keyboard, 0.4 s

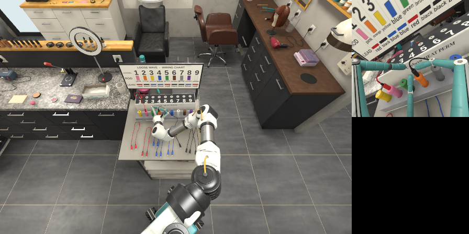R -150 1024 738, -10 31 94, 48 85 -22, 25, tips 0 -19 168, 16 10 168, -16 9 167. Base. Head -42 57. Camera 2045, 0 85 53, 100 0 0

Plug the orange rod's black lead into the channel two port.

> d12 r12 s35 k4 q1 l1 x1
